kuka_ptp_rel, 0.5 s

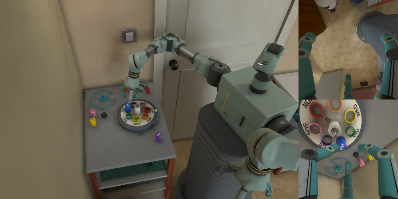R joints 92 82 -88 113 117 -97 55, 432 -446 986, 22 5 -97, 97 8 23, 48, tips 0 -32 146, 28 16 146, -28 15 146. L joints -14 130 41 115 -82 110 -80, 337 301 1220, 0 0 -100, 0 -100 0, 142, tips 0 82 147, 71 -41 147, -71 -41 147. Torso joints 373. Base. Camera 725 472 1930, -29 -64 -71, -91 41 0

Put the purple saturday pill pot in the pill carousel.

R: PTP_REL {A1 -6.25, A2 0.03, A3 0.58, A4 11.44, A5 -1.39, A6 14.67, A7 -5.68}
R: GRIP(47.7)
L: PTP_REL {A1 -0.03, A2 -0.01, A3 0.01, A4 0.04, A5 0.00, A6 -0.04, A7 0.05}
